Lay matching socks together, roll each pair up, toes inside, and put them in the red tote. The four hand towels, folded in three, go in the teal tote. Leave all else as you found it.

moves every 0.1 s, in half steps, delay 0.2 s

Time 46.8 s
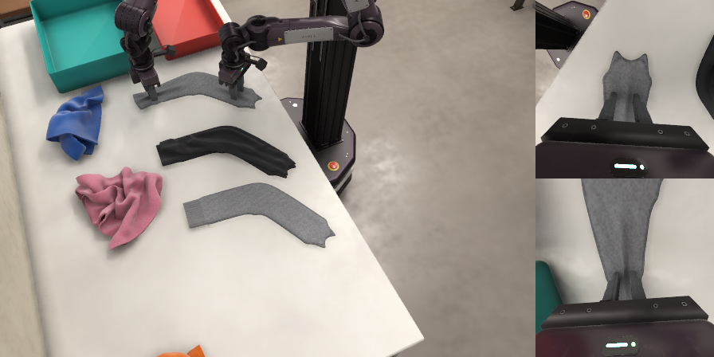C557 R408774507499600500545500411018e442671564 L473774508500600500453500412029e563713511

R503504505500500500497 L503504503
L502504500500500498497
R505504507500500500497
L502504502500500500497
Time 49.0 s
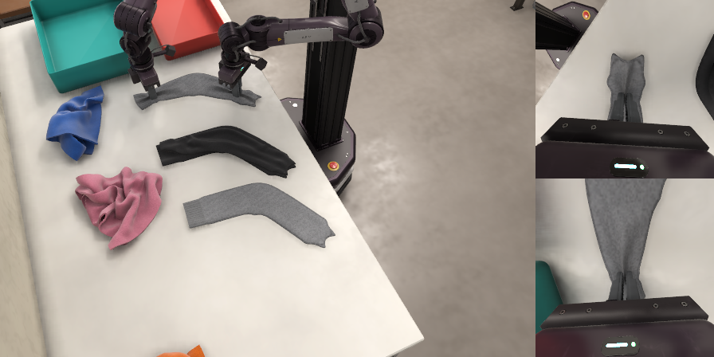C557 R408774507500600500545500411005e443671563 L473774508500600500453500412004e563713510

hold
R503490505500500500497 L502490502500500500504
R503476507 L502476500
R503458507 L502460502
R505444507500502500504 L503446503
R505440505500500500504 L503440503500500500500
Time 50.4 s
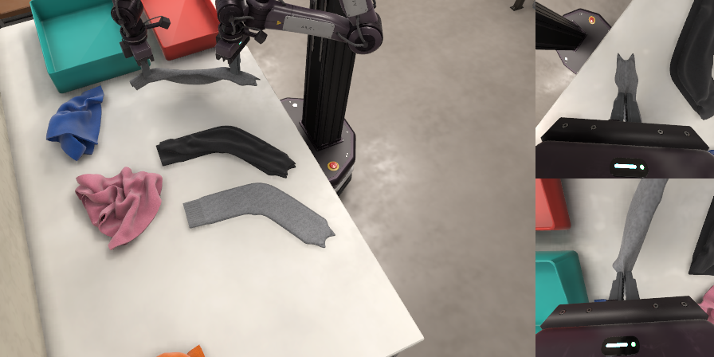C557 R409749508500600500545500411004e428656575 L474749508500600500453500412004e562713504

hold
hold
hold
R501500504
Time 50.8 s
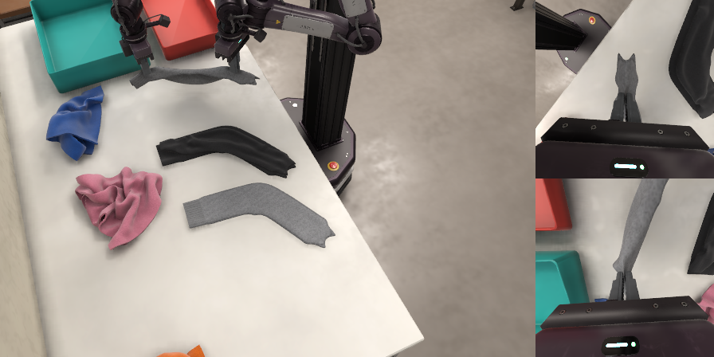C557 R409749508500600501545501411004e428656575 L474749508500600500453500412004e562713504

hold
hold
hold
hold
hold
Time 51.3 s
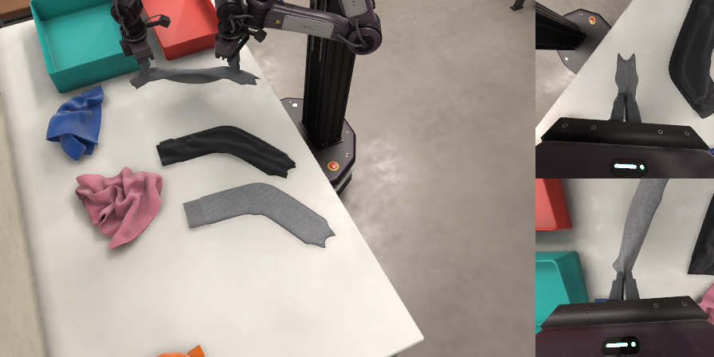C557 R409749508500600500545501411004e428657575 L474749508500600500453500412004e562713504

hold
hold
hold
R502478502e498482500
R502460500498500500500e493468505
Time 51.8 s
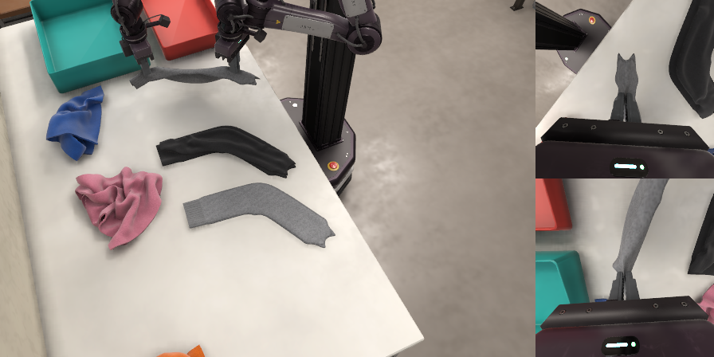C557 R409749508500600501545501411004e428657575 L474749508500600500453500412004e562713504

R502470502e495478503
hold
hold
hold
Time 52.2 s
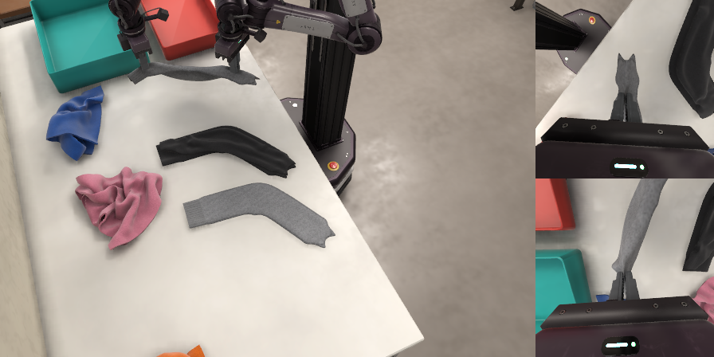C557 R409744508500600500545500411004e426652576 L474749508500600500453500412004e562713504

hold
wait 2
B500503500
B500509500
B500517500
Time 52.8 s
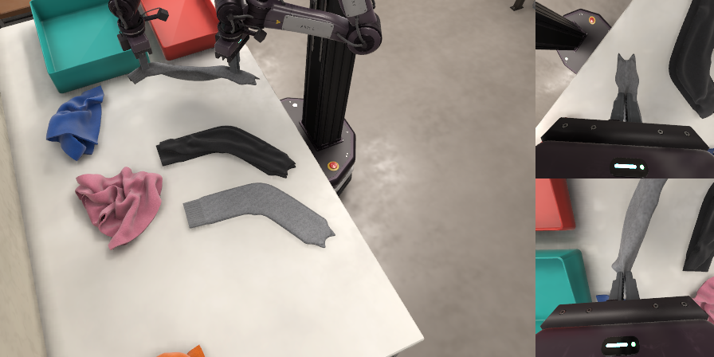C557 R409744508500600500545500411004e426652576 L474749508500600500453500412004e562713504

B501524500
L505500495502500500500 B501531500
B501538500
B501543500
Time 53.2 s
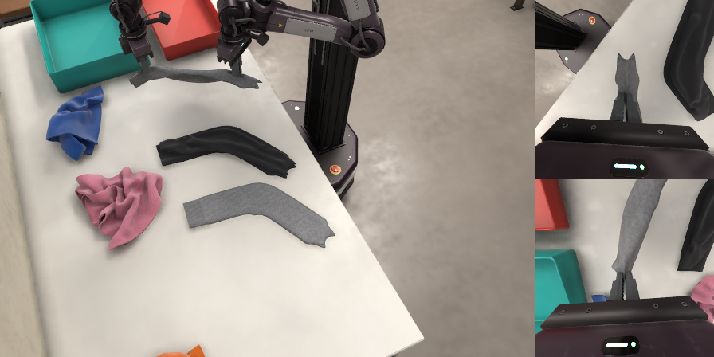C557 R411744501500600499545499411004e430652566 L476749501500600500453500412004e566713495

B501548500
B502552500
B502556500
B502559500
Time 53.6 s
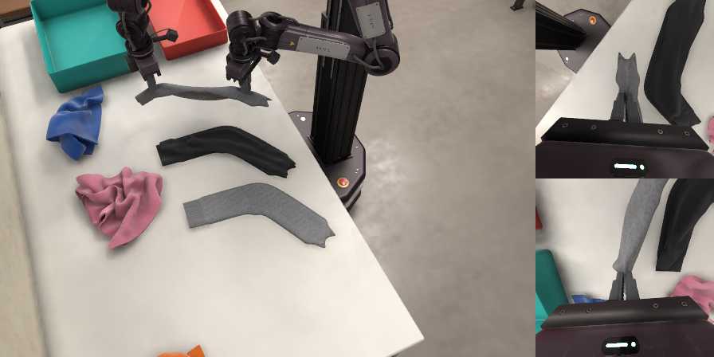C557 R418744485500600500545500411004e436652553 L483749485500600500453501412004e571713482

B501560500
B501561500
B502561500
B502559500
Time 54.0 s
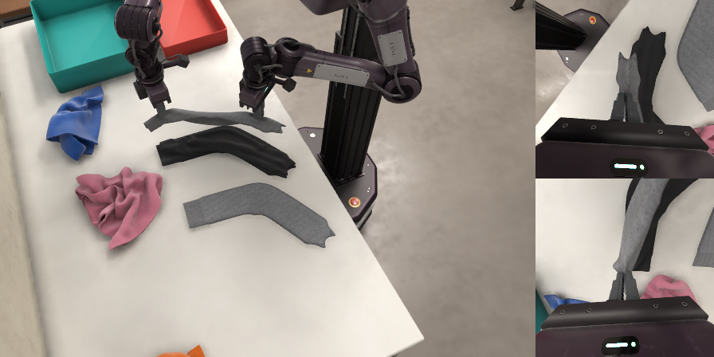C557 R427744461500600500545500411004e445652529 L492749460500600501453501412004e581713458

B502557500
B501554500
R501498504 B501551500
B501546500
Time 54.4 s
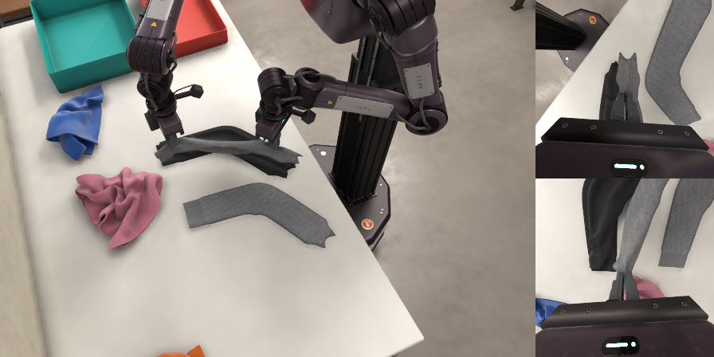C557 R438744433500600500545500411004e457652499 L503749433500600501453501412004e592713428

B501540500
B501534500
B501528500
B501521499
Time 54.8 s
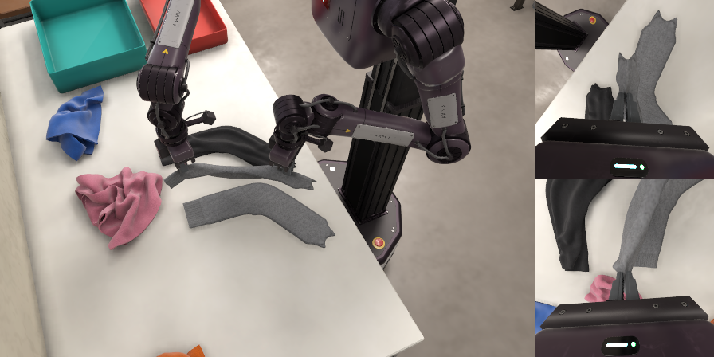C557 R445744416500600500545500411004e462652485 L510749416500600501453501412004e598713414

B500513500
B500506500
hold
hold
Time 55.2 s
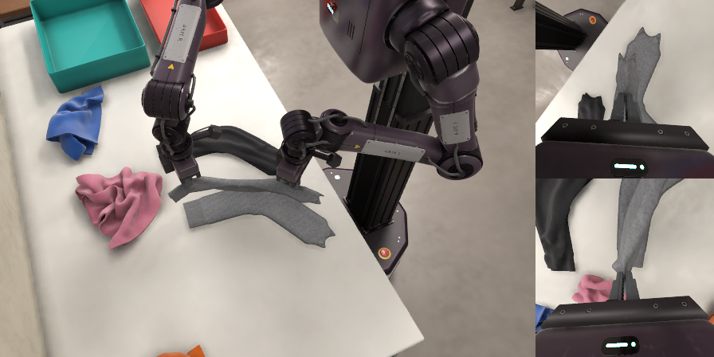C557 R448744407500600500545500411004e466652476 L513749407500600501453501412004e601713404

hold
L502500498
hold
hold
